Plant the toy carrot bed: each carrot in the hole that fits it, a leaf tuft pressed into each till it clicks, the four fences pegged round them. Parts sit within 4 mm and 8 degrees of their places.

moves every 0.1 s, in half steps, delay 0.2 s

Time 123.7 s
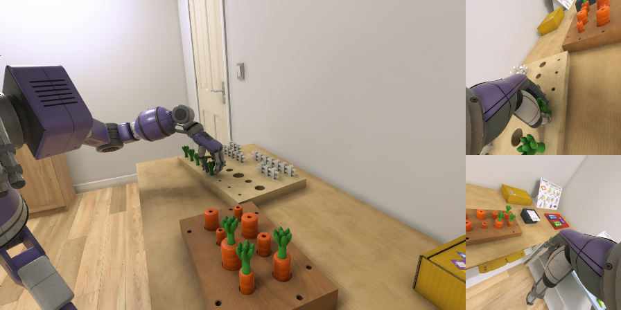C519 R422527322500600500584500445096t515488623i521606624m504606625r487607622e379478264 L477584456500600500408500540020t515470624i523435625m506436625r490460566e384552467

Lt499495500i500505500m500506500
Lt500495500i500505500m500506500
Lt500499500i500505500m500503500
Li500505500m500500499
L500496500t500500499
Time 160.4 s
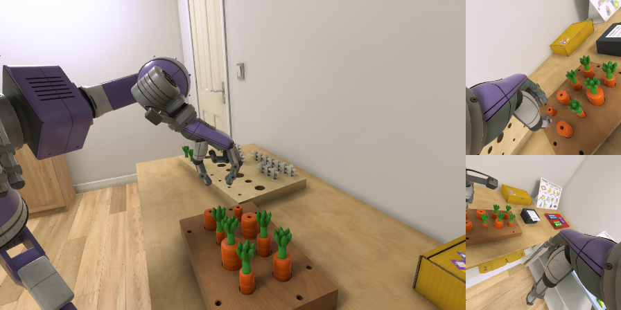C519 R422527322500600500584500445096t515488623i521606624m504606625r487607622e378478263 L489557376500600501401500487025t515471623i523431625m506431624r490459565e450503444

L488518631500500500500e389628566
L483518632e385614547
L478518632e384602530
L473518629e388582514
L470518627
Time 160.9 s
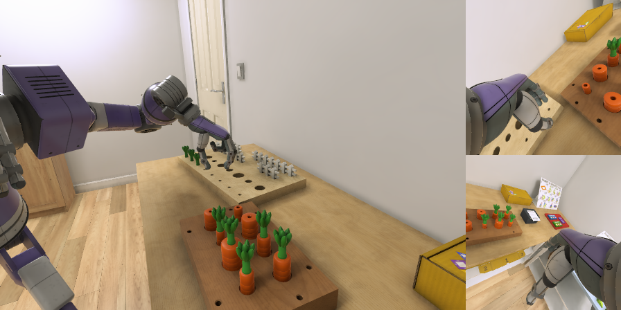C519 R422528322500600500584500445096t515488623i521606624m504606625r487607622e379478263 L486561411500600499401500488035t515478624i524428626m506428625r490460566e422536465

L465518626
L462518624502502501500
L458518627
L455516625
L451516620
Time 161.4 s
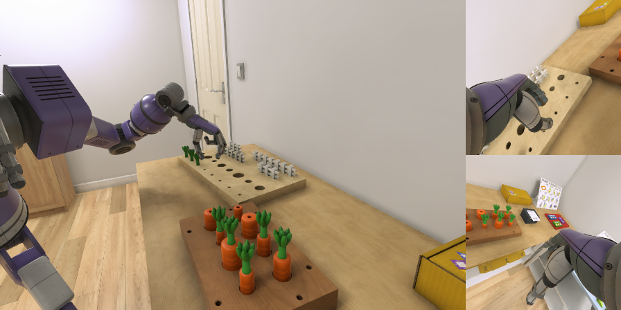C519 R422527322500600500584500445096t515488623i521606624m504606625r487607622e379478263 L477566445500600499401500489035t515478624i524428626m506428625r490460566e394554466

L448516616
L453514605
L458512589
L469510566
L479506546
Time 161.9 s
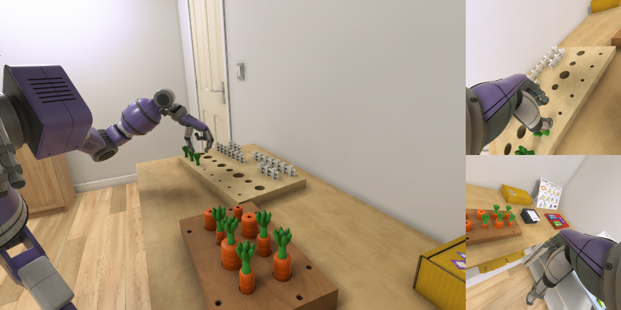C519 R422527322500600500584500445096t515488623i521606624m504606625r487607622e379478263 L464570475500600500401500489035t515478624i524428626m506428625r490460566e378558463

L490504524
L496502507
L500500500
hold
hold
hold
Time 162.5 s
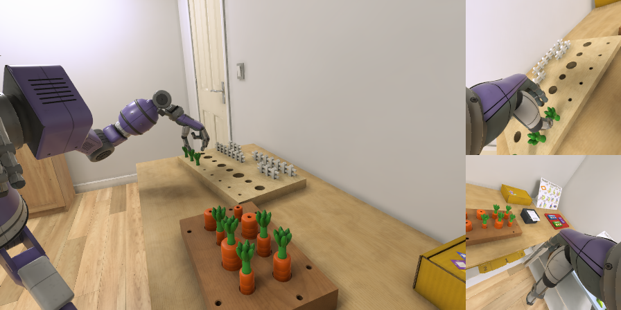C519 R422527322500600500584500445096t515488623i521606624m504606625r487607622e379478264 L460571483500600500401500489035t515478624i524428626m506428625r490460566e374558462

hold
L503516499
L503534499
L502546501
L500548500t500498501i500504500m500503500
L500542500t500496501i500506500m500505500
L500534500i500506500
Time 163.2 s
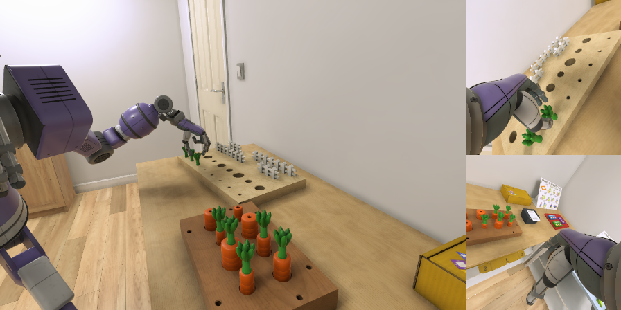C519 R422527322500600500584500445096t515488623i521606624m504606625r487607622e379478264 L460577483500600500401500489035t515478624i524428626m506428625r490460566e374560461

L500520500t500495500i500506500m500505500
Lt500494500i500506500m500505500
Lt500494500i500506500m500505500
Lt499495500i500506500m500505500
Lt499494500i500506500m500505500
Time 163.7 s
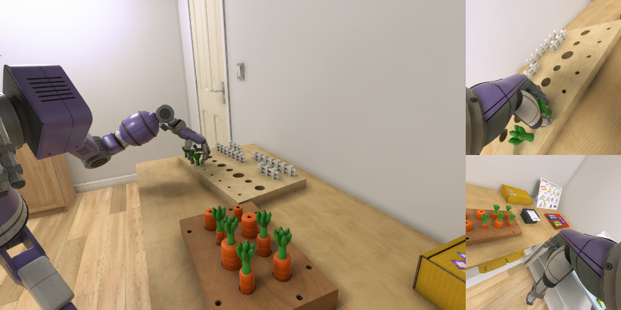C519 R422527322500600500584500445096t515488623i521606624m504606625r487607622e379478264 L460584483500600500401500489022t516472625i524436626m506434625r490460566e372563459

Lt500494500i500506500m500505500
Lt500494500i500507500m500505500
Lt500499499i500502499m500505500
L500496500m500505500
L501478498m500505500
